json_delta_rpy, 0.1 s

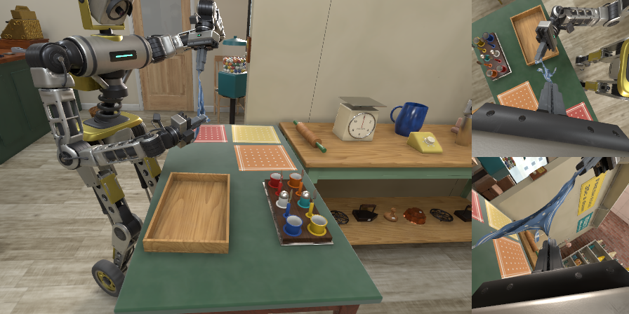R 420 32 234, 24 95 19, 24 -25 94, 2. L 351 129 392, 11 -40 -91, -98 9 -16, 2. Base. Camera 909 -700 543, -38 80 -46, 89 45 4

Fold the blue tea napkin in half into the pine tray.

{"right": {"position": {"x": -0.4, "y": -0.8, "z": -0.3}, "rotation": {"roll": -0.9, "pitch": -0.3, "yaw": -0.2}, "grip": 0.00}, "left": {"position": {"x": -1.1, "y": 1.3, "z": -1.4}, "rotation": {"roll": -0.2, "pitch": 0.0, "yaw": 0.3}, "grip": 0.00}}
